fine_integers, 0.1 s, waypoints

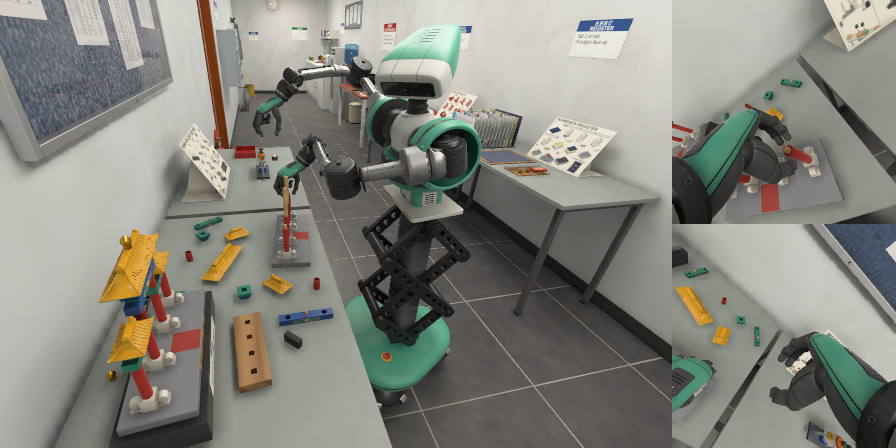R 498 -298 349, 0 0 -100, 100 8 0, 41, tips 15 19 124, 24 75 125, 6 75 125, -10 40 66, -21 39 59. L 445 -193 143, 2 -3 -100, -100 -4 -2, 31, tips 15 -24 124, 24 -70 126, 6 -70 126, -10 -39 65, -21 -38 58. Base. Camera 536 983 672, -21 -84 -50, -97 22 3
49824,-29804,34916,-21245,-23133,-10,4119,1462,1856,12432,2381,7483,12524,611,7468,12497,-970,4014,6620,-2116,3947,5946,44486,-19290,14271,22644,-21687,501,3072,1498,-2402,12443,2399,-6969,12552,621,-6981,12566,-957,-3929,6466,-2099,-3800,5797,0,0,0

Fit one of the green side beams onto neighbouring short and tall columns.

49836,-29845,34995,-21293,-23120,-68,4042,1470,1845,12433,2376,7407,12520,608,7472,12493,-977,4034,6542,-2175,3957,5890,44547,-19321,20756,22650,-21689,467,4265,1498,-1802,12443,2399,-7569,12552,621,-7581,12566,-958,-4033,6518,-2099,-3900,5897,-10,2,2
